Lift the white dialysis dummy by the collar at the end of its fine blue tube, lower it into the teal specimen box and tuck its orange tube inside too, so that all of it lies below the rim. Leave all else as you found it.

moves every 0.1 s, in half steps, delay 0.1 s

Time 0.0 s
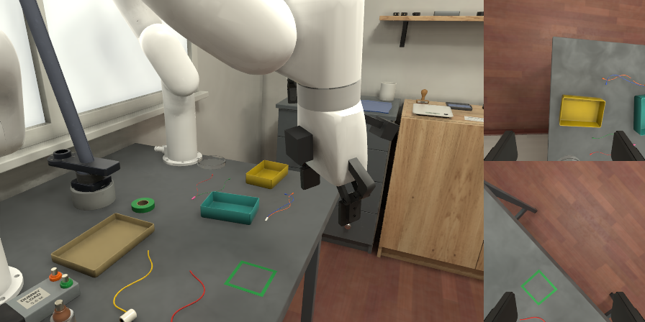C521 R532561367513598516538510408089e422470357 L539552496508598483464487408089e430468508

hold
Le501496516
Le503492542
Le507490560
Le508492566
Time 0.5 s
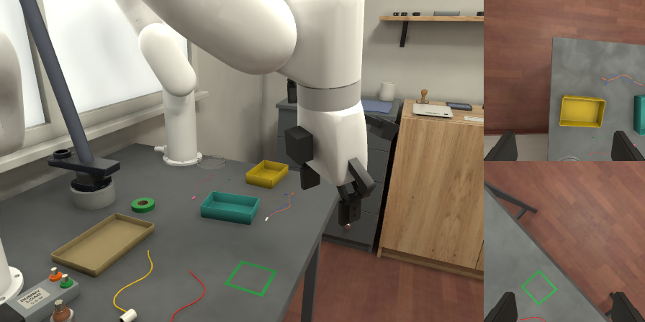C521 R532561367513598516538510408089e422470357 L539552496508598483464487408089e431467512

Le509496563
Le511498561
Le511500561
L500500498498500498460e511502561
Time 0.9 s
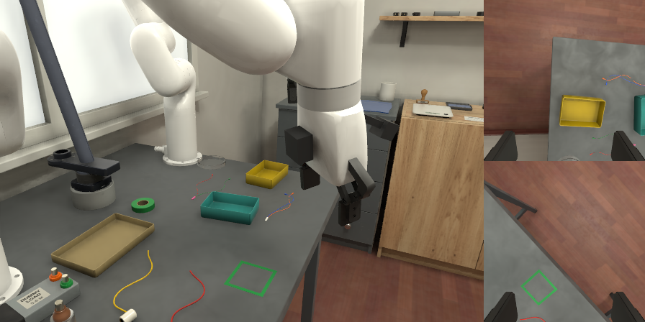C521 R532561367513598516538510408089e422470357 L539552496508598483464487408089e432466524

L496500482490502492460e495508552
L492502463481506486460
L487508439475508481460
L484518424477508478460
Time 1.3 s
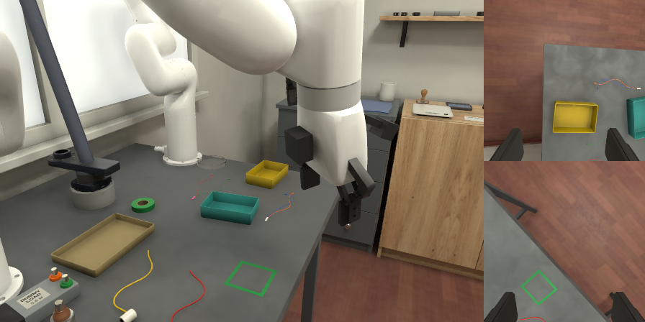C521 R532561367513598516538510408089e422470357 L538552491513596475461482410076e432468534

L479532412482510475460
L479546410488510474467
L480562414495510475500
L482574424499510476500
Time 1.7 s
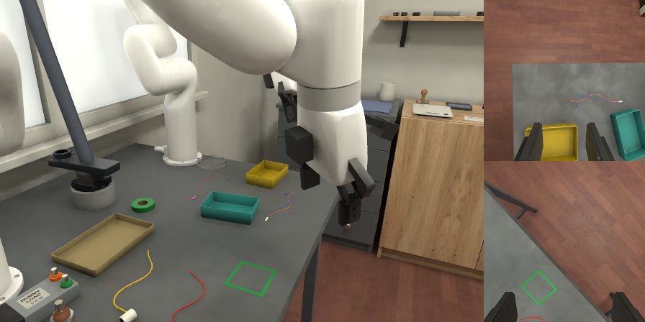C521 R532561367513598516538510408089e422470357 L535559475526590464452480415040e430469538

L484586436501508477500
L486592446503508477500
L489592459506506480500
L492588473510506481500
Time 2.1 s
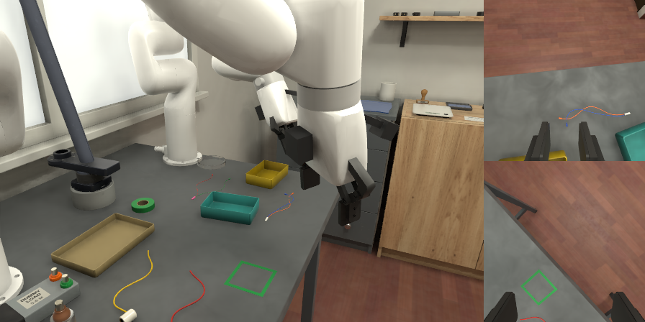C521 R532561367513598516538510408089e422470357 L532576462536586464445488418030e446464532

L498574482511506483500
L497558488510506488500
L498542490505504493500
L497530495
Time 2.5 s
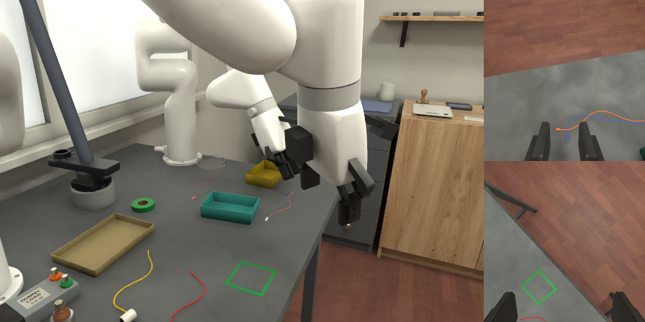C521 R532561367513598516538510408089e422470357 L532590458543585469441500419030e463465509

L497518497
hold
hold
hold
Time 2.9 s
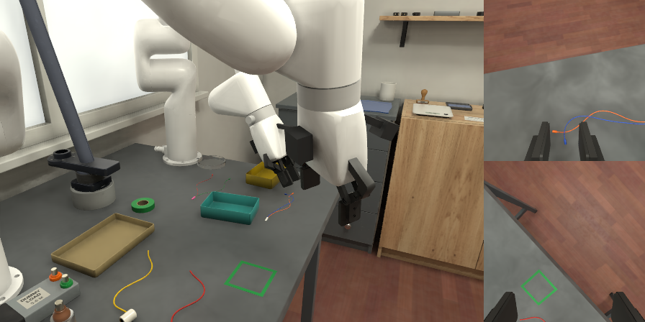C521 R532561367513598516538510408089e422470357 L531593458543584468441500419030e464466505

L498508502500490500484
L497518503500480500500
L492524502500476500500
L497524503500476500500
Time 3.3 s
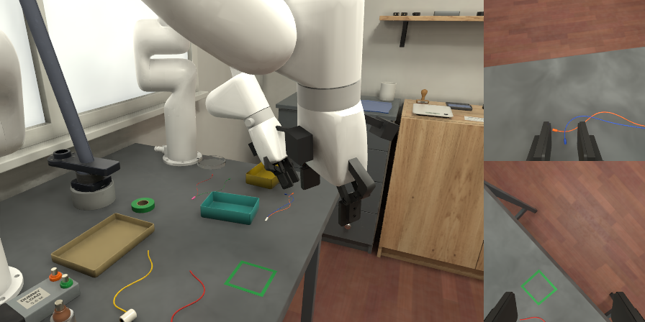C521 R532561367513598516538510408089e422470357 L531595458545585472448500415024e464467502

L498522500500484500500
L500520500
L500514500
L498510500
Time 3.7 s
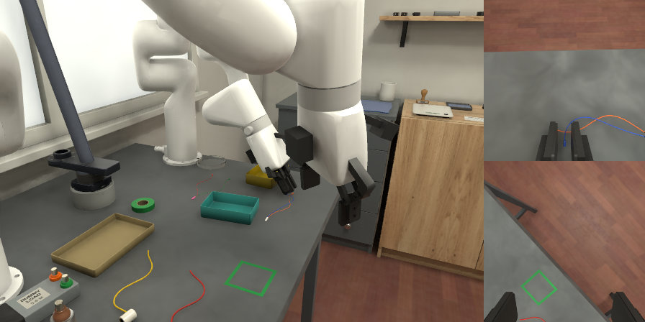C521 R532561367513598516538510408089e422470357 L530599458548585476456500410014e463470493

hold
L498506500
L500504500
L500506500
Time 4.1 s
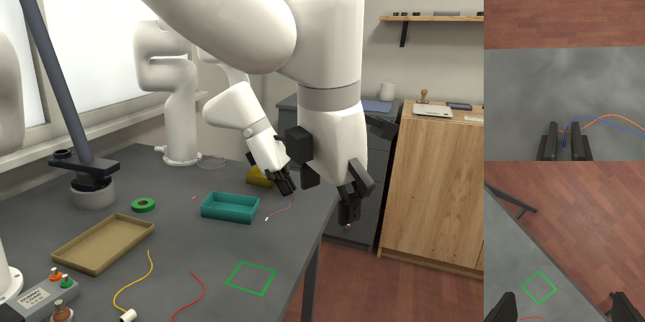C521 R532561367513598516538510408089e422470357 L530600459548584476456500410014e464471491

L502506500500500500486
hold
hold
hold
L500506498
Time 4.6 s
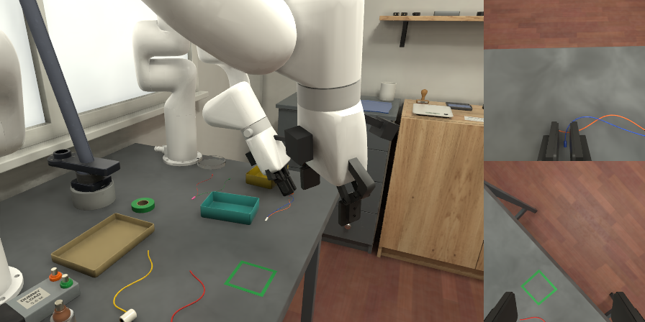C521 R532561367513598516538510408089e422470357 L531600459548585477456500410008e464471491

hold
hold
hold
L499490496
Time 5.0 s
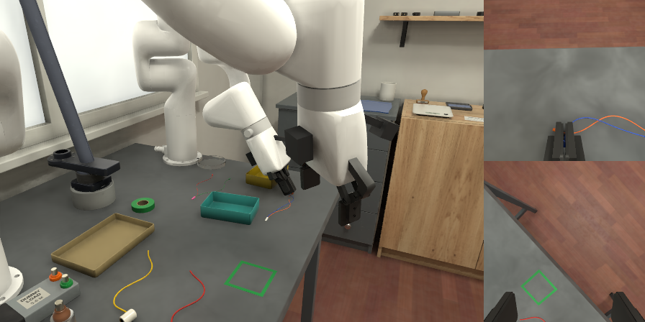C521 R532561367513598516538510408089e422470357 L531600459548584476456500410002e464471491

L499472496
L504452499500500498500
L502442502
L502442500
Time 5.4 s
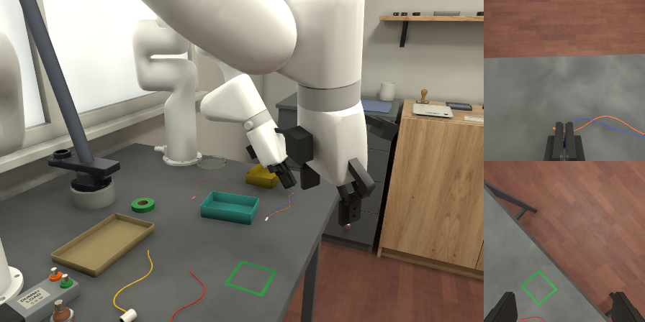C521 R532561367513598516538510408089e422470357 L531594459548584476455500411002e462468497

L502450498
L498460498502498502500
L496460499
L493460495502498502500
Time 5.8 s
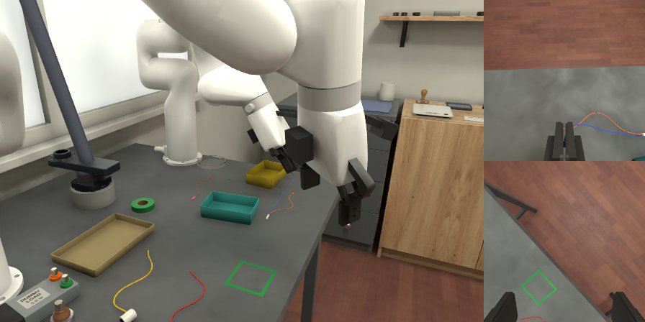C521 R532561367513598516538510408089e422470357 L531584459548584475455499411002e461464512

L495452495502496502500
L497436495e522502538
L495418495503496503500e537504558
L491408496
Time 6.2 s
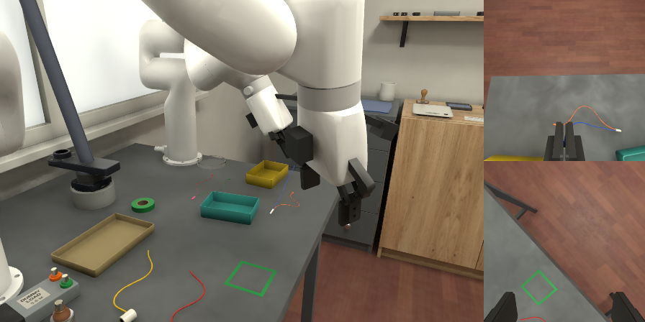C521 R532561367513598516538510408089e422470357 L530572458549584476456499410002e463464519

L486400493503496505500
L486396491
L483394489503496503500
L481394488503496503500
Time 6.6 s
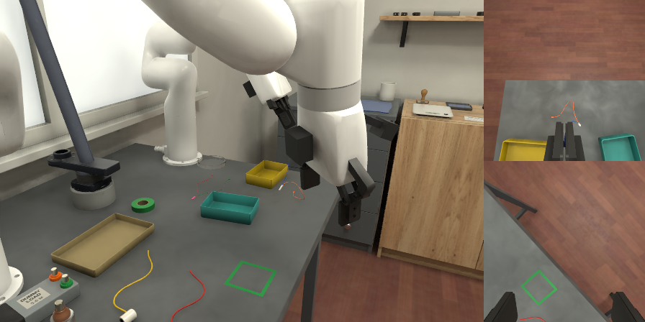C521 R532561367513598516538510408089e422470357 L528553456547585478458499409002e470466531

L476398485503494503500
L469400480
L462406477502496502500
L456416475502496502500
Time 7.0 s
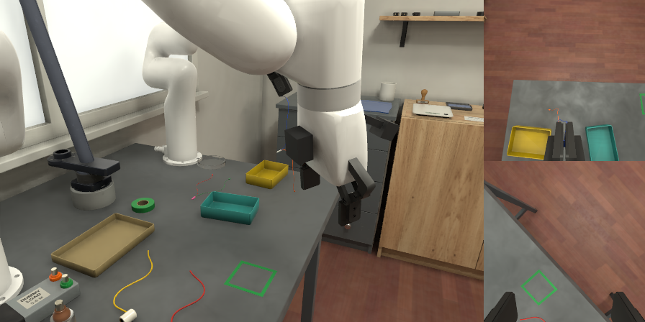C521 R532561367513598516538510408089e422470357 L523533453547586480461500408002e472467533

L447428474502496502500
L438444468500498502500
L429460466500498502500
L427480464
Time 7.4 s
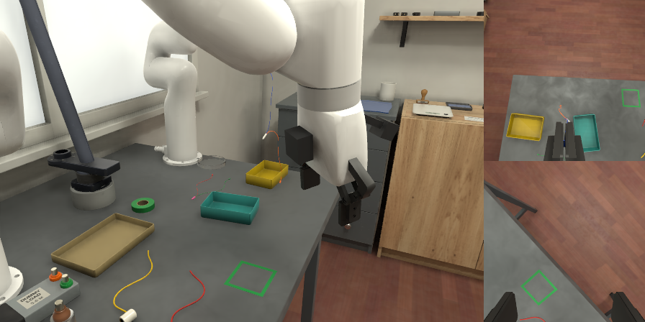C521 R532561367513598516538510408089e422470357 L512520448546587481463500407002e470466529

L423492465
L428502468
L430504470500498502500
L441506474
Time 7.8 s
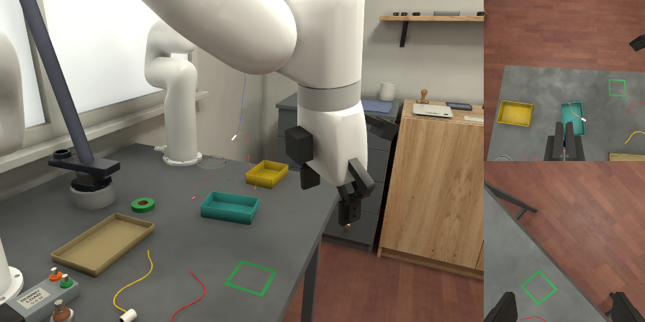C521 R532561367513598516538510408089e422470357 L498518441546587482463500407002e465464523

L450504478
L464502483
L473500487
L484500493
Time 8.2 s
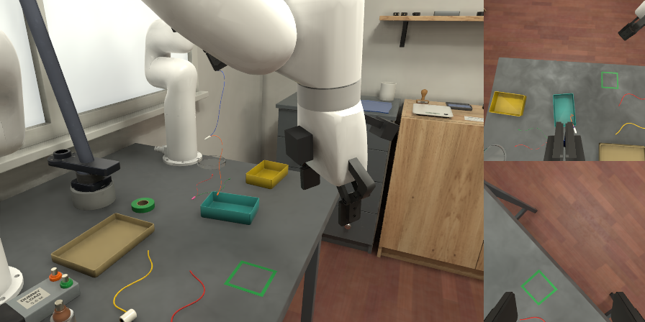C521 R532561367513598516538510408089e422470357 L488519437545587483464500407002e460464517

L489500494
hold
hold
hold
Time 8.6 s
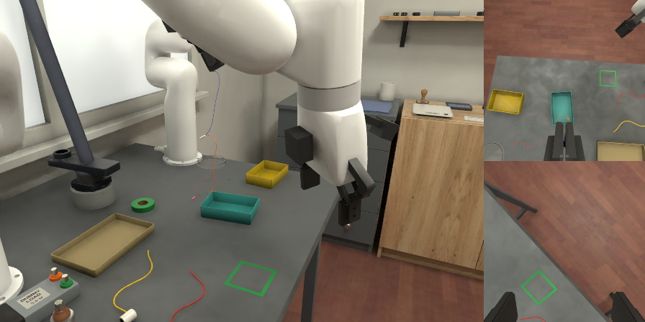C521 R532561367513598516538510408089e422470357 L487519436545587483464500407002e459464516

hold
hold
hold
hold
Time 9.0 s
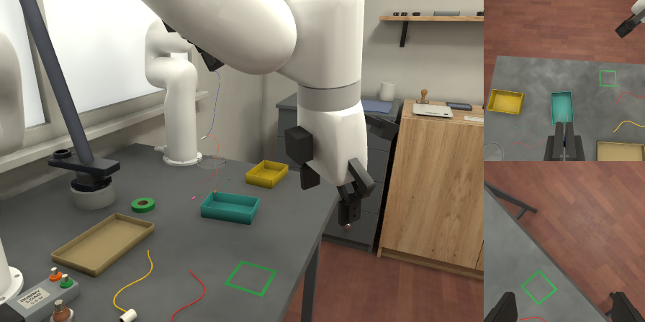C521 R532561367513598516538510408089e422470357 L487519436545587482464500407002e459464516

hold
hold
hold
hold
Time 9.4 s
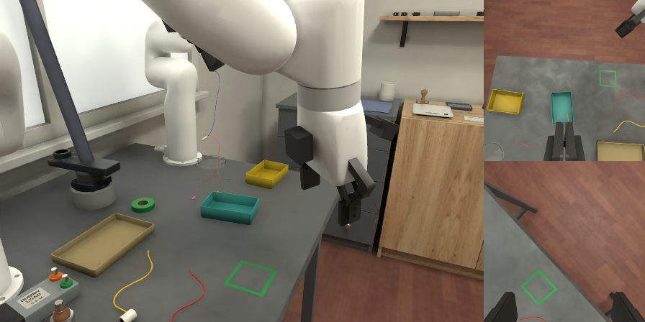C521 R532561367513598516538510408089e422470357 L487519436545587482464500407002e459464516

hold
hold
hold
hold
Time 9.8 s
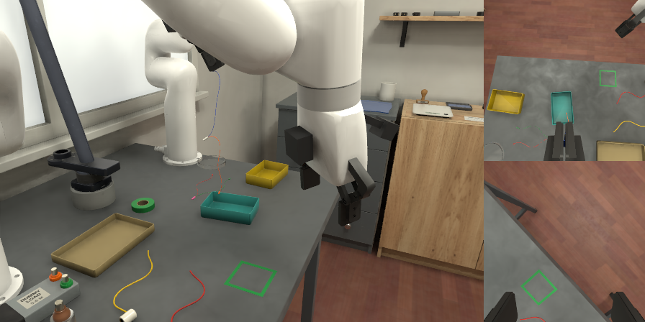C521 R532561367513598516538510408089e422470357 L487519436545587483464500407002e459464516

hold
hold
hold
hold
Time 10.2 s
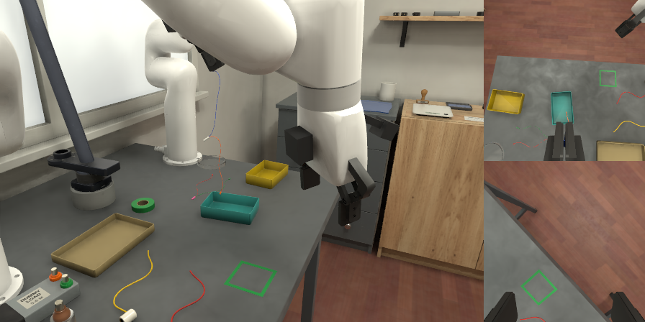C521 R532561367513598516538510408089e422470357 L487519436545587483464500407002e459464516

hold
hold
hold
hold
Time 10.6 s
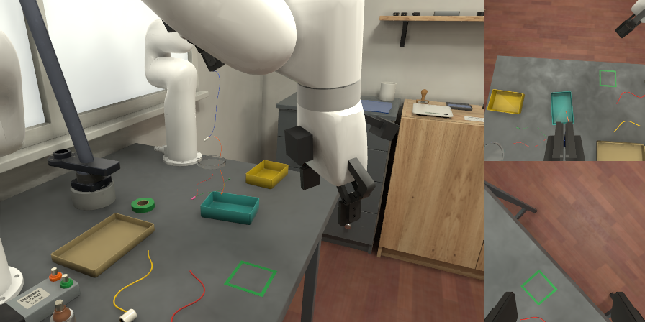C521 R532561367513598516538510408089e422470357 L487519436545587483464500407002e459464516

hold
hold
hold
hold
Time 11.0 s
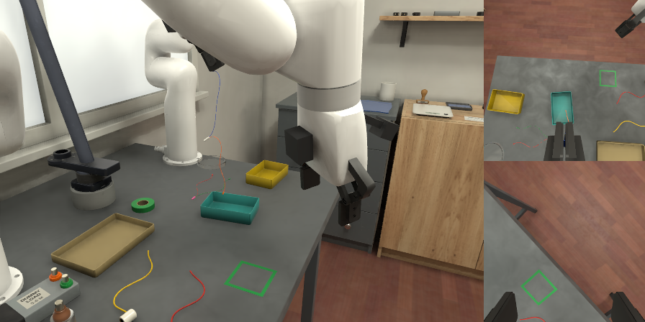C521 R532561367513598516538510408089e422470357 L487519436545587483464500407002e459464516

L500514502
L501530506
L502544510
L503548512
L502552510
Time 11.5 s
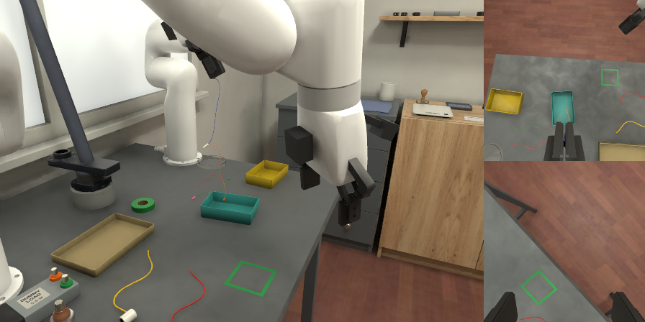C521 R532561367513598516538510408089e422470357 L487525437545587483464500407002e460464518

L502554508
L505556503e506500499
L506560501
L510554498
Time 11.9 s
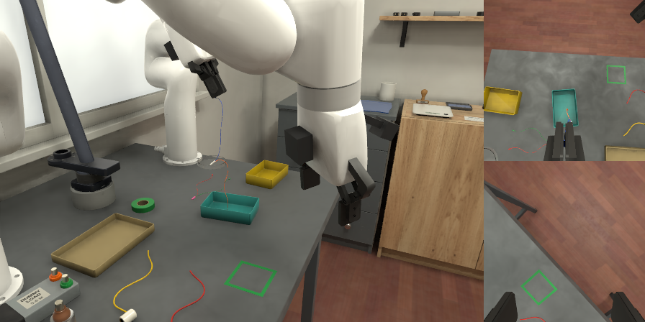C521 R532561367513598516538510408089e422470357 L487534438545587483464500407002e460464518

L509542496
L508524498
hold
hold
